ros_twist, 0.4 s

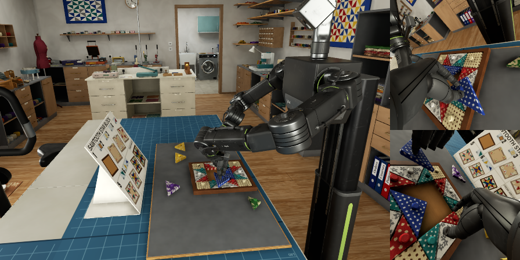R 433 -61 68, 1 1 -100, 92 38 2, 24, tips 12 14 105, 12 65 106, 5 36 62, -8 33 54, -18 33 49. L 444 109 81, 0 0 -100, 63 78 0, 3, tips 12 -27 105, 13 -49 106, 5 -37 54, -8 -35 48, -18 -34 44. Base. Camera 636 1031 597, -9 -94 -33, -99 10 -2

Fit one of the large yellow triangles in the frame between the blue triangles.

right_twist: {linear: {x: 0.106, y: -0.205, z: 0.007}, angular: {x: -0.02, y: 0.02, z: -0.04}}
right_gripper: {position: 0.024}
right_thumb: {thumb_x: 0.000, thumb_y: 0.000, thumb_z: 0.000}
right_index: {index_x: 0.000, index_y: 0.000, index_z: 0.000}
right_middle: {middle_x: 0.000, middle_y: 0.000, middle_z: 0.000}
right_ring: {ring_x: 0.000, ring_y: 0.000, ring_z: 0.000}
right_little: {little_x: 0.000, little_y: 0.000, little_z: 0.000}
left_twist: {linear: {x: 0.024, y: -0.142, z: -0.006}, angular: {x: 0.00, y: 0.00, z: 0.01}}
left_gripper: {position: 0.000}
left_thumb: {thumb_x: 0.000, thumb_y: 0.000, thumb_z: 0.000}
left_index: {index_x: 0.000, index_y: 0.000, index_z: 0.000}
left_middle: {middle_x: 0.000, middle_y: 0.000, middle_z: 0.000}
left_ring: {ring_x: 0.000, ring_y: 0.000, ring_z: 0.000}
left_little: {little_x: 0.000, little_y: 0.000, little_z: 0.000}
cmd_vel: {linear: {x: 0.000, y: 0.000}, angular: {z: 0.000}}
